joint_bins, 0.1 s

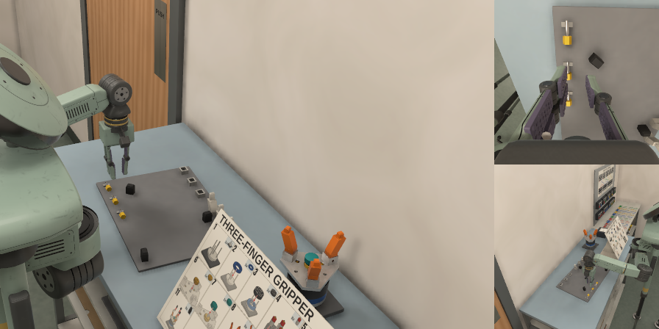R joints -108 103 77 99 74 101 101, 497 413 106, 0 -1 -100, 100 -8 0, 25. Torso joints 615. Base. Camera -15 -936 1014, 49 70 -52, 84 -53 9

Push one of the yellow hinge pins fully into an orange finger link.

127 125 131 127 132 125 131 54 128 128 128 128
